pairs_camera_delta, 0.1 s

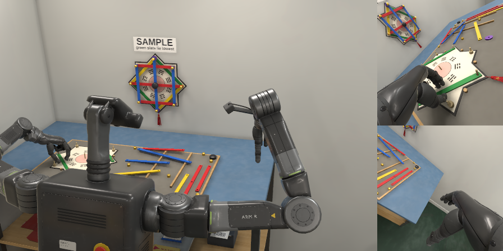R 225 79 1266, 2 92 39, 28 -38 88, 96, tips 15 -12 123, 21 106 124, 4 106 125, -13 107 122, -28 104 102. L -558 148 1780, 24 90 37, -82 39 -41, 19, tips 15 -29 125, 24 -63 125, 6 -64 125, -10 -41 64, -21 -39 60. Base. Camera 853, -3 -92 -39

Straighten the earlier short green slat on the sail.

R: position x=+0 y=+0 z=+0 rotation rx=+0.0 ry=+0.0 rz=+0.1 | L: position x=+0 y=-15 z=-6 grip=+1 thumb thumb_x=+0 thumb_y=+0 thumb_z=+0 index index_x=+0 index_y=+0 index_z=+0 middle middle_x=+0 middle_y=+0 middle_z=+0 ring ring_x=+0 ring_y=+0 ring_z=+1 little little_x=+0 little_y=+0 little_z=+0 | base forward=+0 left=+0 turn_left=+0.0
